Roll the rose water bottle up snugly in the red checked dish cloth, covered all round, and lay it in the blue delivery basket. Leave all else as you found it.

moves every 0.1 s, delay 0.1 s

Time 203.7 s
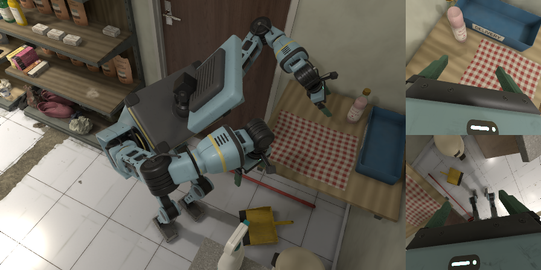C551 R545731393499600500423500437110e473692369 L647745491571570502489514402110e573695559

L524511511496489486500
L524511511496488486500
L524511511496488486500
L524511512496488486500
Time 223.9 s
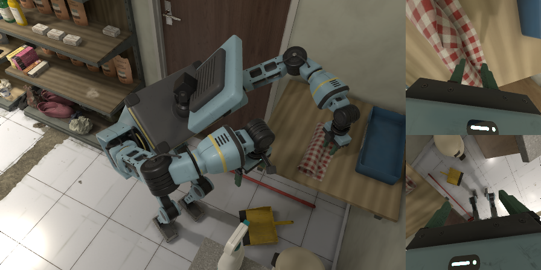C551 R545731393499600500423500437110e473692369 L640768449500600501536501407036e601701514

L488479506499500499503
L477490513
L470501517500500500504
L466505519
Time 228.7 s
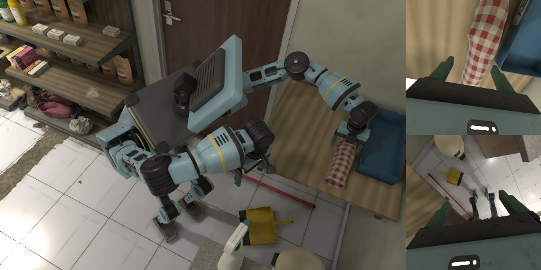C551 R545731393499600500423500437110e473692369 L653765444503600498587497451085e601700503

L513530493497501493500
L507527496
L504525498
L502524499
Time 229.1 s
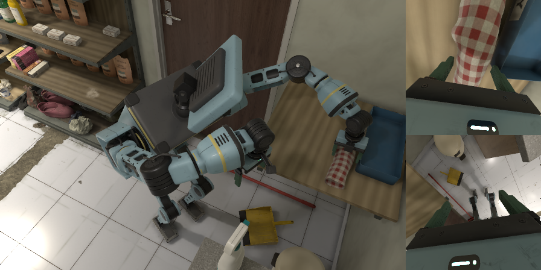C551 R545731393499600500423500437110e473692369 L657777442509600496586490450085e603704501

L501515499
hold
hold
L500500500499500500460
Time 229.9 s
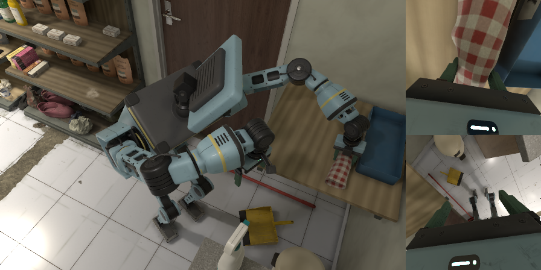C551 R545731393499600500423500437110e473692369 L657781442509599495586490450060e604706501

L500500500500500500490
L501500500500500500490
hold
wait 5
L500484500500499498500
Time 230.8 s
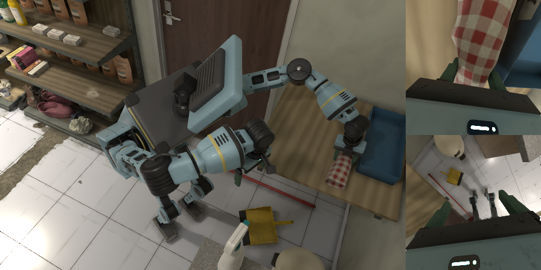C551 R545731393499600500423500437110e473692369 L657781442509599495586490450060e604706501

L500467499499498497500
L500458499498498497500
L500457500498498497500
L500459500499498497500
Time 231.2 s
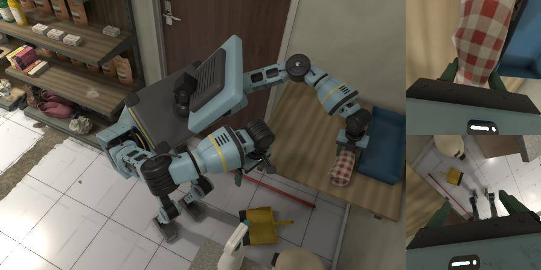C551 R545731393499600500423500437110e473692369 L657766442513599493587485453060e601700504

L500462500499498498500
L500476500
hold
L500499500500500499500
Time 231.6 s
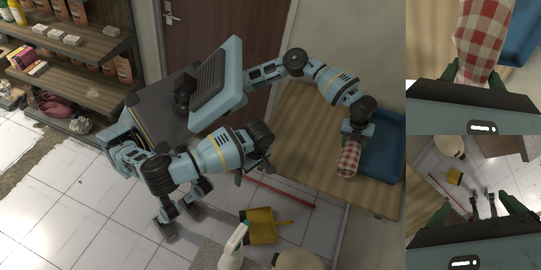C551 R545731393499600500423500437110e473692369 L657756442515599492588483455060e599696504

hold
L499498500
hold
hold
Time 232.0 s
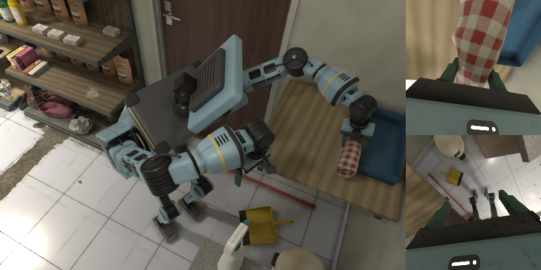C551 R545731393499600500423500437110e473692369 L657756441516598492587482455060e599696505

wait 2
B501501500
B502503500
B504504500
B505505500
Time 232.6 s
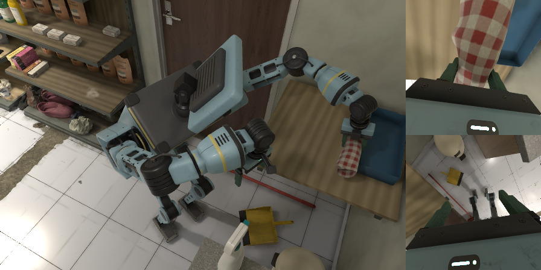C551 R546731393499600500423500437110e474692369 L658756441516598492587482455060e600696505

B505506500
B505507500
B506508500
B506508500
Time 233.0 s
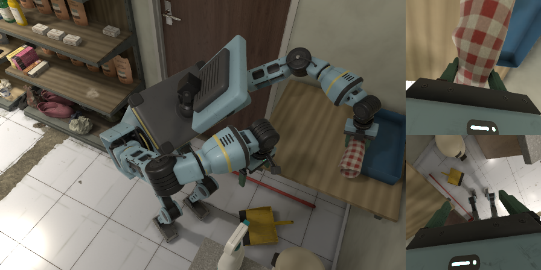C551 R549731393499600500423500437110e478692369 L662756441516598492587482455060e604696505

B507508500
B507507500
B506507500
B505507500
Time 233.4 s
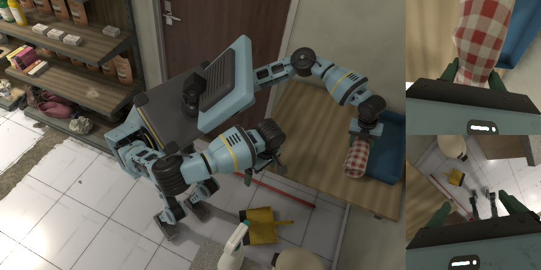C551 R554731392499600500423500437110e483692369 L666756441516598492587483455060e609696505

B505507500
B505506500
B504505500
B503504500
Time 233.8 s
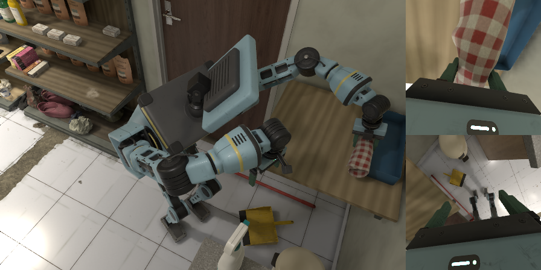C551 R557731393499600500423500437110e486692369 L670756441516598492587482455060e612696505

B502502500
B502501500
hold
B501501500
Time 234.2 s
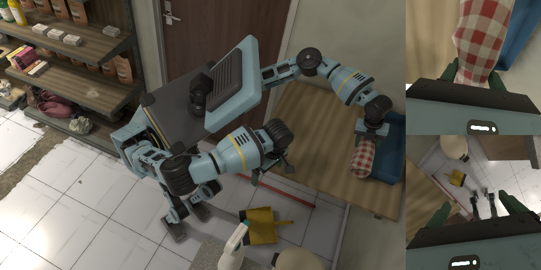C551 R559731392499600500423500437110e487692369 L671756441516598492587482455060e613696504

B502503500
B503504500
B504505500
B505506500
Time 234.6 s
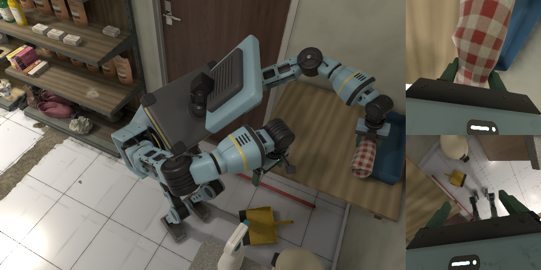C551 R560731393499600500423500437110e489692369 L673756441516598492587482455060e615696505

B505506500
B506507500
B506508500
B506508500
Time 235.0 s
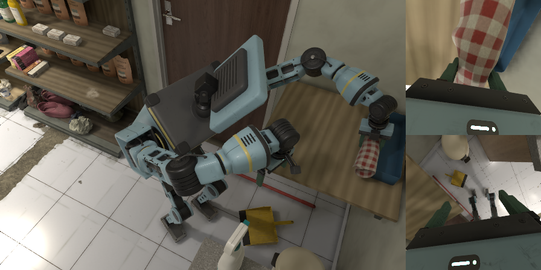C551 R564731393499600500423500437110e493692369 L676756441516598492587482455060e619696505

L500499500 B506508500
B507508500
B506507500
B506506501
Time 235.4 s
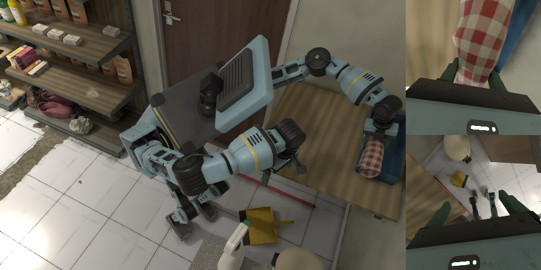C551 R568731393499600500423500437110e497692369 L681756441516598492587482455060e623696505

B505506501
B504505500
B503504499
hold
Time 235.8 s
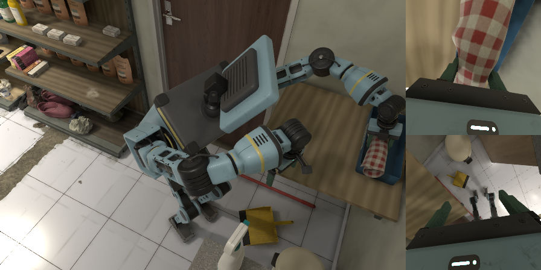C551 R572731393499600500423499437110e500692369 L684756441516598492587483455060e626696505

B501501500
hold
B501501500
hold
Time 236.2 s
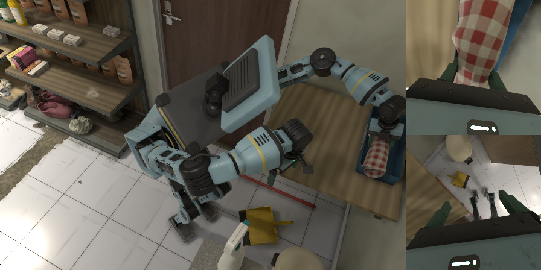C551 R572731393499600500423500437110e501692369 L685756441516598492587482455060e627696504

hold
hold
hold
hold
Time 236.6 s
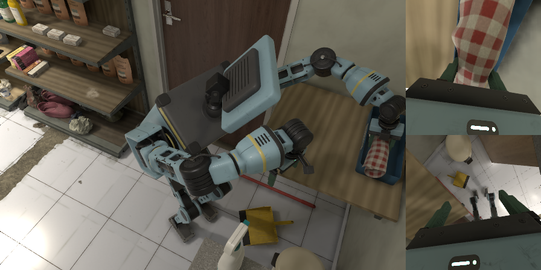C551 R572731393499600500423500437110e501692368 L685756441516598492587482455060e627696504

hold
L517499512
L534500523
L541502528
L540503527
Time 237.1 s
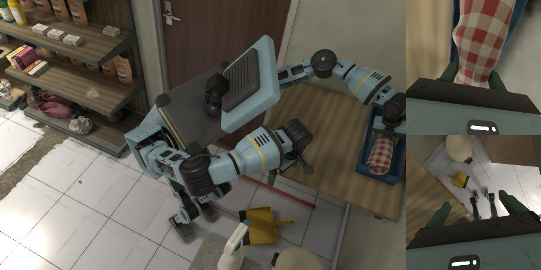C551 R572731393499600500423500437110e501692368 L697757449515599492588483455060e629701503

L535508524500501500500
L528515519
L517524511500500499500
L506530504
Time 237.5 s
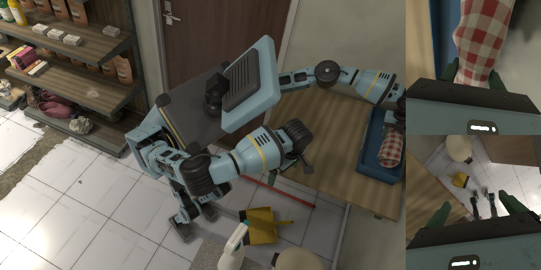C551 R572731392499600500423500437110e501692368 L709762457515599492587483454060e633710498

L498529502
L495524502
L493517503
L492513504
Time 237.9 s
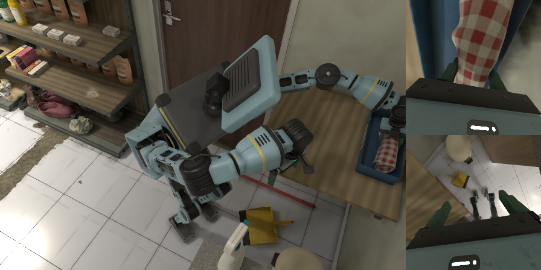C551 R572731392499600500423500437110e501692368 L708776458516598492587482454060e634712503

L492511504
L492510504
hold
L498500501
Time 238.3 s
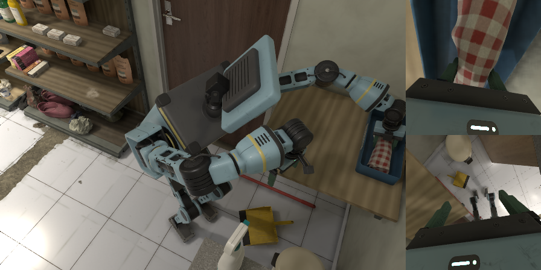C551 R572731393499600500423500437110e501692368 L705780460516598492587482454060e634712507

L499499500
hold
hold
hold
L500500500500500500518
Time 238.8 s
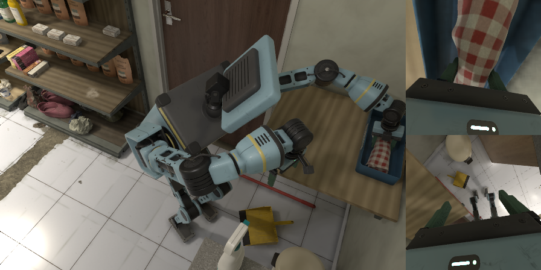C551 R572731393499600500423500437110e501692368 L705780460516598492587482454060e634712507

hold
hold
hold
L499498501
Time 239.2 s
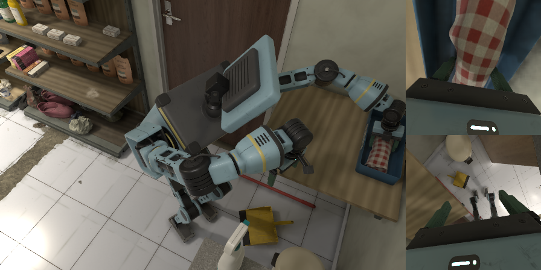C551 R572731393499600500423500437110e501692368 L705780460516598492587482454078e634712507

L497483502
L495468503
L493461503
L492460504
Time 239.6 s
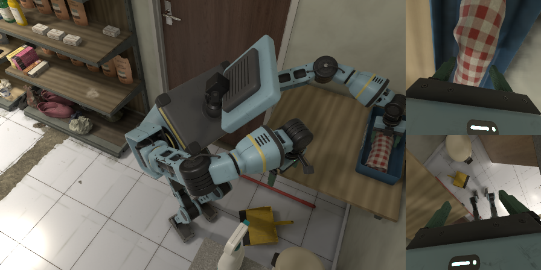C551 R572731393499600500423500437110e501692368 L702766461516598492587482454078e632707510

L489461506
L485462509500500501507
L478464513
L472467516501500500512
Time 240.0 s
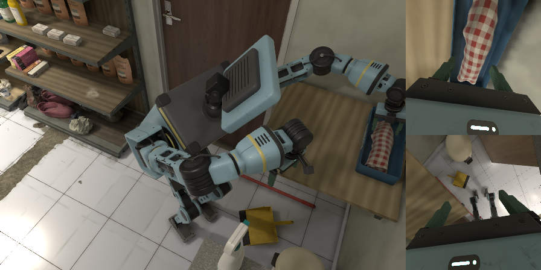C551 R572731392499600500423500437110e501692368 L695750465516598492587482454078e628700518

L469468518
L471470517
L482482510500500501500
L494495503
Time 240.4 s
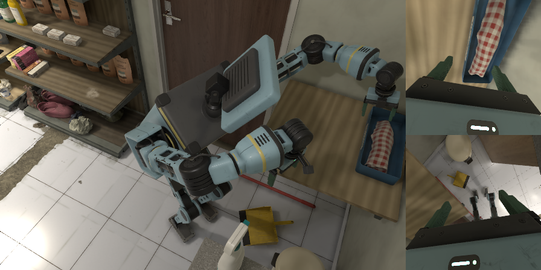C551 R572731393499600500423500437110e501692368 L685740471516598492587482454090e623697529

hold
hold
hold
hold
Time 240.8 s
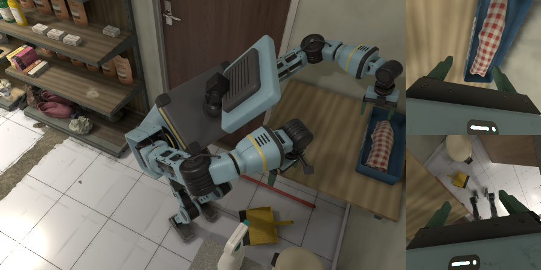C551 R572731392499600500423500437110e501692368 L685740471515598492587483454090e623697529

hold
hold
hold
hold
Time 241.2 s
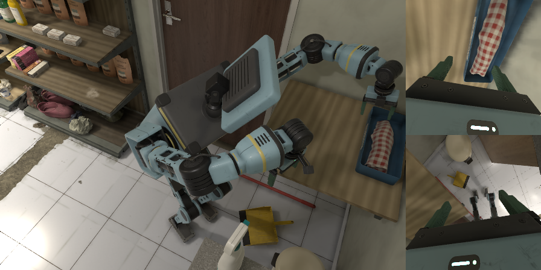C551 R572731392499600500423500437110e501692368 L685740471515598492587483454090e623697529

hold
hold
hold
hold
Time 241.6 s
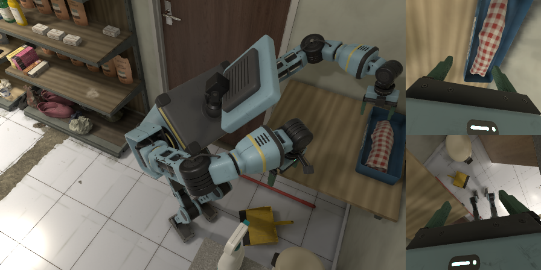C551 R572731393499600500423500437110e501692368 L685740471515598492587483454090e623697529

done
